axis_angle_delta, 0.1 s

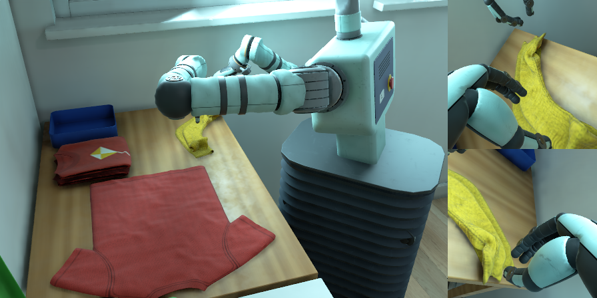R 496 -79 869, 1 -1 -100, 96 28 1, 13, tips 13 27 104, 18 51 104, 4 54 105. L 481 104 879, -7 10 -99, -54 83 12, 56, tips 13 -5 105, 17 -73 105, 3 -73 105. Base. Camera -192 1156 1536, 41 -74 -53, -88 -48 0

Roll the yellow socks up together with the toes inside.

right position: -0.7 -0.6 0.1; rotation: 0.05 0.50 0.87 1.2; gripper: 1.9; thumb: -0.1 -0.3 0.1; index: 0.0 0.4 0.0; middle: 0.0 0.1 0.0
left position: 0.1 -0.3 0.3; rotation: 0.32 0.20 -0.92 2.7; gripper: 5.6; thumb: 0.0 0.0 0.0; index: 0.0 0.0 0.0; middle: 0.0 0.0 0.0
